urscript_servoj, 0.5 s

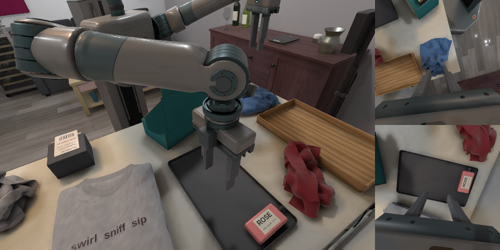R joints 110 31 -118 63 -66 84 -46, 749 -315 123, -1 1 -100, 95 -31 -1, 64. L joints 115 38 -92 92 -70 102 -67, 610 223 260, 0 0 -100, -83 55 0, 40. Torso joints 577. Base. Camera 883 -567 504, -51 59 -62, 79 60 -7
servoj([1.9286, 0.5455, -2.0626, 1.1018, -1.1537, 1.4591, -0.8014]) # right
rq_move(128) # right
servoj([1.9998, 0.6632, -1.6068, 1.6104, -1.2247, 1.7799, -1.1764]) # left
rq_move(175) # left
set_torso([0.577])
set_base([0.000, 0.000, 0.0000])

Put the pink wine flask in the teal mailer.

servoj([1.7710, 0.3320, -2.0369, 0.6552, -1.1394, 1.4778, -0.9627]) # right
servoj([2.0003, 0.6642, -1.6061, 1.6125, -1.2234, 1.7797, -1.1749]) # left
set_base([0.000, 0.000, 0.0004])
